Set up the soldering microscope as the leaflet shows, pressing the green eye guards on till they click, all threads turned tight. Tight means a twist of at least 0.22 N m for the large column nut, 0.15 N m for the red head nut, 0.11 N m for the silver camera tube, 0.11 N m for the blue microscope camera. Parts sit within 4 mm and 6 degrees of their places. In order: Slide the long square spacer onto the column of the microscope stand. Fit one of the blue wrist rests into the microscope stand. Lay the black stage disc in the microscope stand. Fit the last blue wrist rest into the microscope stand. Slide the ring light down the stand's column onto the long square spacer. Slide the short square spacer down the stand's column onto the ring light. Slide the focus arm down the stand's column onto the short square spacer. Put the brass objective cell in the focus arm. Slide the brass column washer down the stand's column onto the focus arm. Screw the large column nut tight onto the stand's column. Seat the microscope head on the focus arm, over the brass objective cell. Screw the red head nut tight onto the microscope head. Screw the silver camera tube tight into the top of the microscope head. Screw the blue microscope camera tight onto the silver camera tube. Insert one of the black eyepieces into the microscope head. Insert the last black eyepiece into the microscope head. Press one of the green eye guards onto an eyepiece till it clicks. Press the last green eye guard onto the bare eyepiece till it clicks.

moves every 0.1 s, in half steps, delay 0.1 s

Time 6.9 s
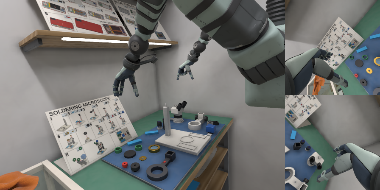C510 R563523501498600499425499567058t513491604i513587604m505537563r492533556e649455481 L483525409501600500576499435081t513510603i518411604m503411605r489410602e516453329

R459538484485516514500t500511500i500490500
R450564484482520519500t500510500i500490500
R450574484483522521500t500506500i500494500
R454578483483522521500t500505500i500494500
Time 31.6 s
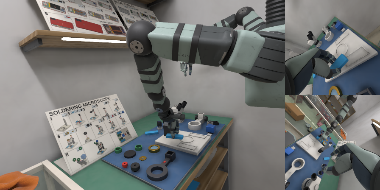C510 R567517493500600500428500430027t513512604i513566605m505536562r492534555e643448476 L535584426500600500446500416023t513479604i520443605m505443605r491465547e503479366

L555522473500530500500e504514522
L537528482499520498500e502522522
L518528491499510498500
L505518497500504500500
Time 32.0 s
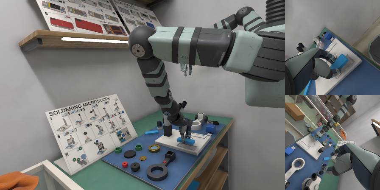C510 R567517493500600500428500431027t513512604i513566605m505536562r492534555e643448476 L542589423500600499435500424023t513479604i520443605m505443605r491465547e504483370

hold
hold
hold
hold
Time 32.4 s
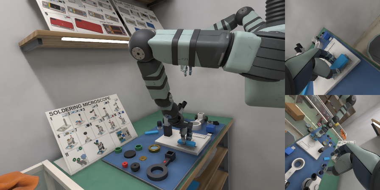C510 R567517493500600500428500430027t513512604i513566605m505536562r492534555e643448476 L542590423500600499435500424023t513479604i520443605m505443605r491465547e504484371

hold
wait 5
L501506498502502499500
L503512497502504501500
L501514498
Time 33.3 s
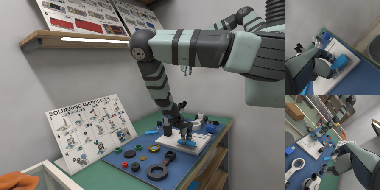C510 R567517493500600500428500431027t513512604i513566605m505536562r492534555e643448476 L542591423500600500434500425023t513479604i520443605m505443605r491465547e504485371

L501510498
L501506498
hold
hold
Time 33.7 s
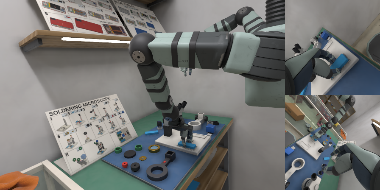C510 R567517493500600500428500431027t513512604i513566605m505536562r492534555e643448476 L542593423500600500434500425023t513478604i520443605m505443605r491465547e504486372

hold
Lt501489498i499505499m500506498
Lt500501500i500501500m500501500
Li500499500m500499500
hold
Lt500500499i500499500m500499500
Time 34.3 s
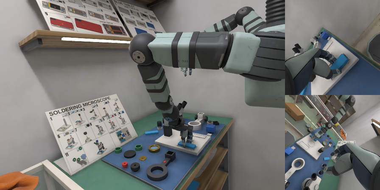C510 R567517493500600500428500430027t513512604i513566605m505536562r492534555e643448476 L542593423500600500434500425027t513481604i520441605m505442606r491465547e504486372

Li500499500m500499500
Lt500505500i500495500m500495500
Li500494500m500494500r500501504
Li500496500m500496500r500502505
Lt500501500i500499500r500502505
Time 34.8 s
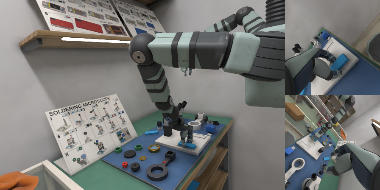C510 R567517493500600500428500430027t513512604i513566605m505536562r492534555e643448476 L542593423500600500434500425037t513485604i520436605m505436606r491466551e504486372

Lr500500504
Lr500500503
hold
hold
L499482498t500503500i500497500m500496500r500500501
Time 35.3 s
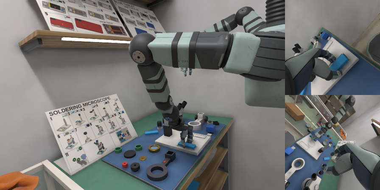C510 R567517493500600500428500430027t513512604i513566605m505536562r492534555e643448476 L542593423500600500434500425036t513485604i520436605m505436606r491467555e504486372

L495464497500498500500t500507500i500493500m500493500
L473452499500488500500t500510500i500490500m500490500
L444452498500478500500t500511500i500489500m500490500
L417468499500470500500t500512500i500489500m500489500
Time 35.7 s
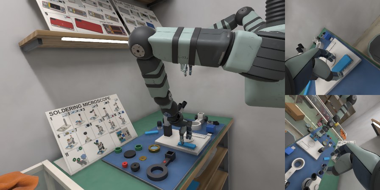C510 R567517494500600500428500430027t513512604i513566605m505536562r492534555e643448476 L538585423500600500438500421052t513493604i520428605m505428606r491467556e503479366

L401486501500468500500
L393498501500466500500
L393502501500466500500
L395504500500466500500e488520470
